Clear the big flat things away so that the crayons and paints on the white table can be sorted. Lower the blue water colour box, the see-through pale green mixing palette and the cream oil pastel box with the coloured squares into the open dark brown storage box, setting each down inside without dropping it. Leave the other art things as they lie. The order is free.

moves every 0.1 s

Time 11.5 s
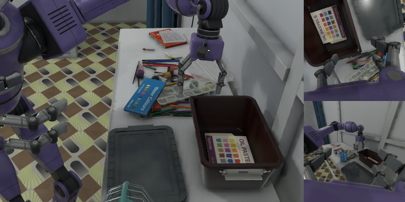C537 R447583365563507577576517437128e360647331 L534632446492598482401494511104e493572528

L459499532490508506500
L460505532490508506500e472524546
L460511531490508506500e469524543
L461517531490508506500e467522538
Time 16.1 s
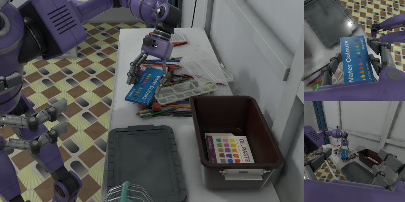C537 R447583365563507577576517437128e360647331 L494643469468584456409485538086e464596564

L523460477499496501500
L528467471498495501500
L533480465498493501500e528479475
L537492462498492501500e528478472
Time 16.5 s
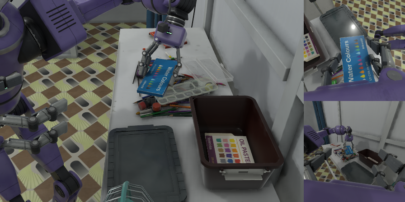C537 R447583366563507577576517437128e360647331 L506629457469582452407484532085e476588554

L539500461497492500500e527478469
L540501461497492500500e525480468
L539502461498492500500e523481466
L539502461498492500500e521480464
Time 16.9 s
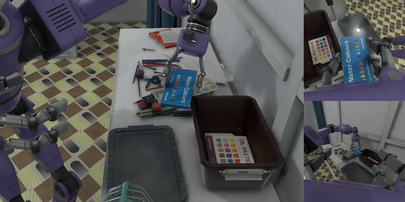C537 R447583366563507577576517437128e360647331 L523629439473580447404482522085e488579539

L539502461498492500500
L540500461497491500500
L539502462498491500500
L539503462498492500500
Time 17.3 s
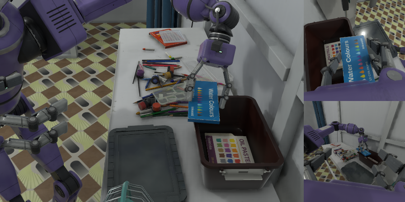C537 R447583365563507577576517437128e360647331 L540629422478578441402481511085e496570520

L538506463498492500500e514496454
L535508466498493499500
L527509475498494499500
L518506483499495499500
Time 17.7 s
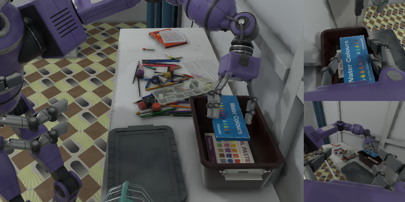C537 R447583365563507577576517437128e360647331 L554632408483576438402480502085e501569501

L510503492
hold
L501501501499500500500
hold
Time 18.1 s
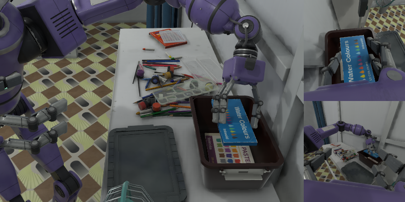C537 R447583365563507577576517437128e360647331 L556632405485576437402481500085e502570498

hold
L500500500
L500501500
L500509500
L500518500
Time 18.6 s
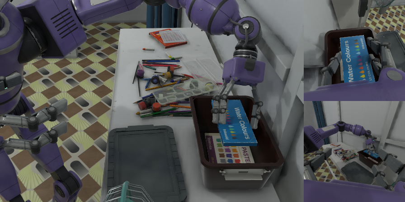C537 R447583365563507577576517437128e360647331 L557634405485576436402481500085e502570498

L500526500
L501531500
L500534500
L500532500
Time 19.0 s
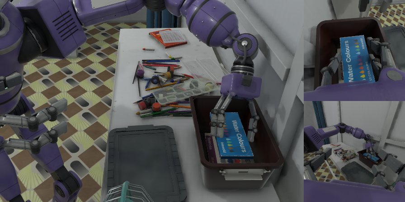C537 R447583365563507577576517437128e360647331 L557647405485576436402480500085e504575495

L500525500499499499500
L500519500
L500516501498500499500
L500516500
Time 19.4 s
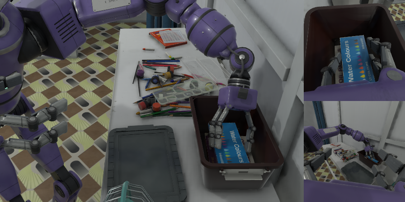C537 R447583365563507577576517437128e360647331 L557656405486575435402482500085e505578495

L500515501498500499500
L500513501498500499515
L500508501
hold
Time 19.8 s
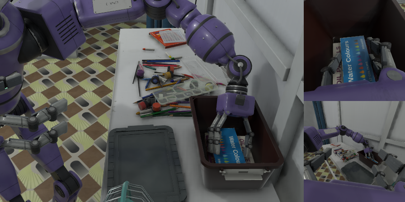C537 R447583365563507577576517437128e360647331 L557662406487573433402483501089e505581494

hold
hold
hold
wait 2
L500489500501500501500
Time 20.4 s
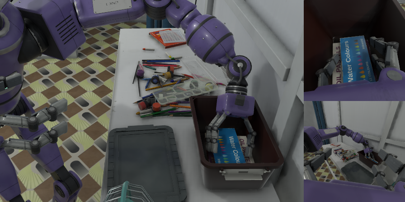C537 R447583365563507577576517437128e360647331 L557662406487573433402483501101e505581495

L500477499503500501500
L500465499503500501500
L500458499503500501500
L500452500
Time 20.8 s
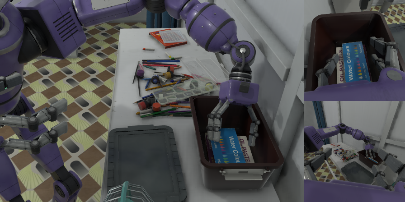C537 R447583365563507577576517437128e360647331 L557648405486575436402481500101e504574495

L499453503501498500500
L496467512501492501500
L493482521501486501500
L491493527501483501500
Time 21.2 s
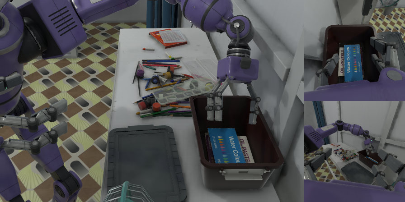C537 R447583365563507577576517437128e360647331 L555633410493577436403481488101e500568507

L489497528501482501500
L489498528501481501500
L489497527501481501500
L489496527501482501500
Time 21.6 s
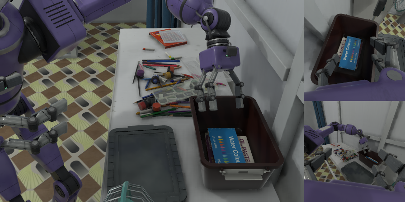C537 R447583365563507577576517437128e360647331 L550632423511577438410480460101e493573528

L490496527501482501500
L490497528502481501500
L490499528502481501500
L490500528502481500500
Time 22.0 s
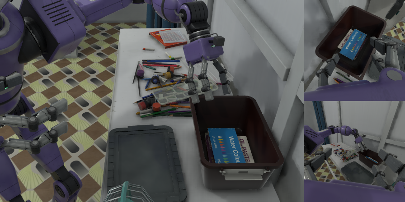C537 R447583365563507577576517437128e360647331 L545630435527578444425481437101e487585542

L491501529501481500500e484514521
L490501529501481501500e485512518
L490502528502481501500
L490502527502481501500
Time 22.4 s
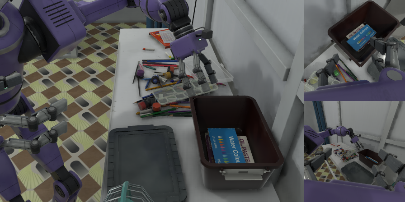C537 R447583365563507577576517437128e360647331 L541630447542579455447482417101e480592551

L489503528502481501500
L489503529502481501500
L489503529502481501500
L489503528502481502500
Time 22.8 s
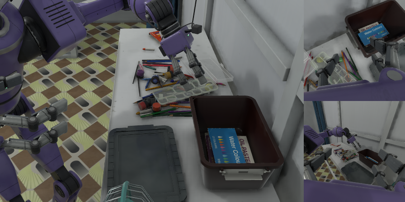C537 R447583365563507577576517437128e360647331 L536631460552580470473483405101e475596556

L490503528502481502500e493500505
L490505529502481501500e492500506
L489507529502481501503e492500506
L488511528502481501500
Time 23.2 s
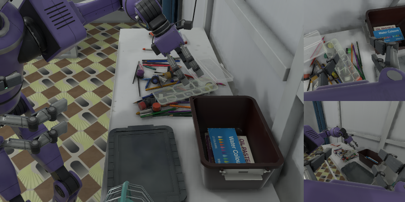C537 R447583365563507577576517437128e360647331 L532633472558581487501484401101e471598559

L489516528502481501506
L490518527502482501500
L490518525502484502500
L492514520501487501500
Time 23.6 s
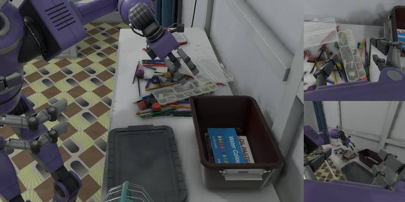C537 R447583365563507577576517437128e360647331 L527640484558582505528486405107e468599562

L494510513501491501500
L497505507501495501500
hold
hold
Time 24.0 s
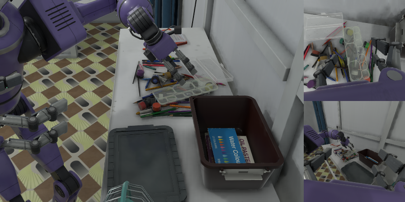C537 R447583365563507577576517437128e360647331 L526643488556582510536487408107e467599562

hold
L503509501
L507519502e500497499
L510525502500499500500
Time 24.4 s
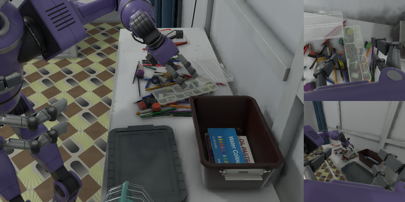C537 R447583365563507577576517437128e360647331 L528648488556582511537487408107e467599562

L510525502500499500500
L508521502
L506516501500500500500
L505514501
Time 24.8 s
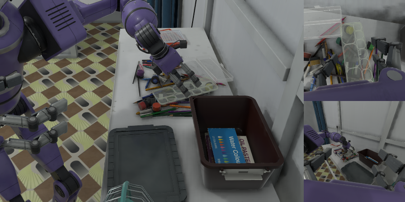C537 R447583365563507577576517437128e360647331 L531657489556582512538487408107e468599561

L505512501
L503507501
hold
L500500500
L500500500500500500474
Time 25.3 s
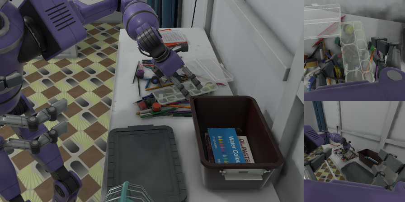C537 R447583365563507577576517437128e360647331 L532660489556582512538487408107e469599561

hold
hold
hold
hold
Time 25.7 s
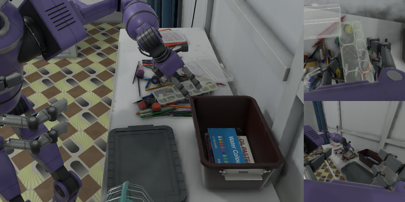C537 R447583365563507577576517437128e360647331 L532660489556582512538487408085e469599561

hold
hold
hold
L500490500e498497502
L500480499e499495501
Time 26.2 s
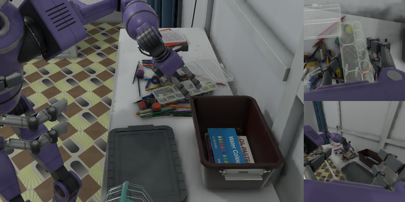C537 R447583365563507577576517437128e360647331 L532658489556582512538487408085e469599561

L501473496500502500500
L503469492500505500500
L505463486500510500500
L507459479500515500500
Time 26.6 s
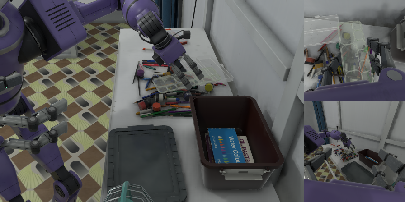C537 R447583365563507577576517437128e360647331 L533644486557582506530487405085e469598561

L508463475500518501500
L509471473500518501500
L509482473500519500500e508492494
L509491473500519500500
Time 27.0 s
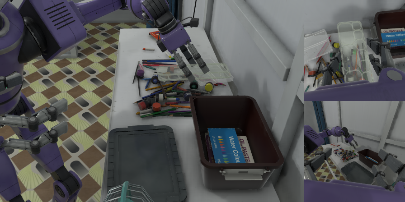C537 R447583365563507577576517437128e360647331 L537631474555583491503488401085e473595557

L508496473499519500500
L508498473499519500500
L508500473499519500500
L508500473499519500500
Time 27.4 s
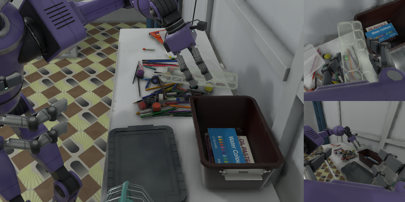C537 R447583365563507577576517437128e360647331 L541630462550583475474487404085e477593554

L508500474500519500500
L508500474500519501500
L508501473499519501500
L508501473499519500500
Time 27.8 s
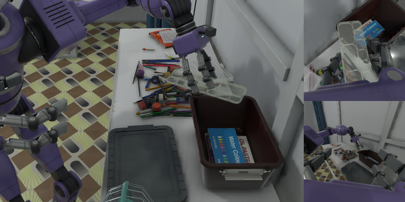C537 R447583365563507577576517437128e360647331 L544630450539584462448487416085e482589549

L508500474499519500500
L507500474499519500500
L507501474500518500500
L508501474500518501500
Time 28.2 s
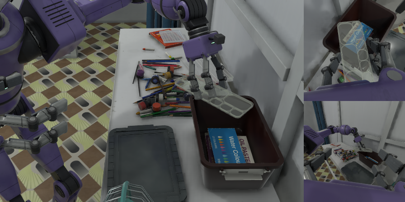C537 R447583366563507577576517437128e360647331 L547631439527584452426486434085e488583541

L508500474500519501500
L508500474499519500500
L507501474499519500500
L507502475500519500500
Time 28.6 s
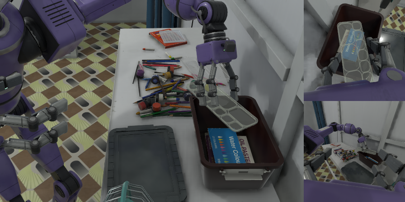C537 R447583366563507577576517437128e360647331 L551631427510584446410484459085e494572527

L508504474500519500500
L508505474500518500500
L508506475500518500500e511494457
L506506477500517500500e511502460
